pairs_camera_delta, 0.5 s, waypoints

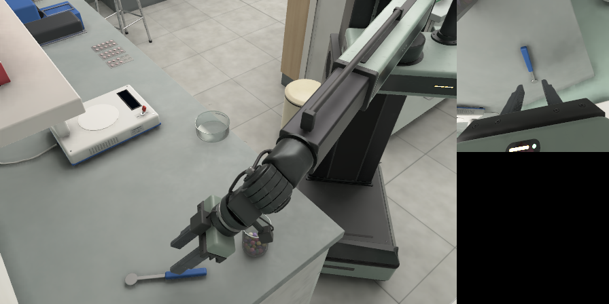R -100 208 743, -64 58 51, 10 72 -69, 44. Camera 767, -1 -69 -72

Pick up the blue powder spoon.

position x=+1 y=+41 z=+43 rotation rx=+0.1 ry=+0.3 rz=-0.3
